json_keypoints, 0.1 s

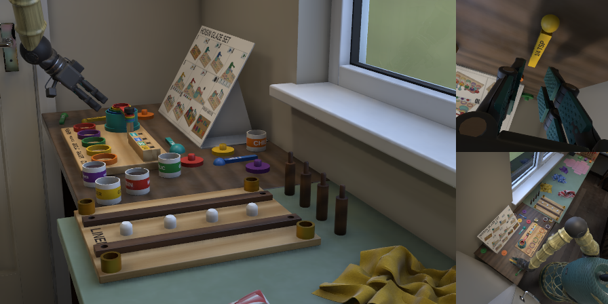R 687 102 63, 70 -3 -71, 4 100 0, 29. Base. Camera 89 -1734 497, 47 83 -30, 87 -50 0
{"arm": {"points": [603.1, 105.4, 147.9, 686.6, 77.9, 62.6, 688.4, 127.0, 62.6]}, "base": [0.0, 0.0, 0.000]}

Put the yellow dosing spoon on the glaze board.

{"arm": {"points": [601.3, 104.7, 137.0, 685.6, 76.9, 52.5, 687.3, 126.1, 52.4]}, "base": [0.1, 0.0, 0.000]}
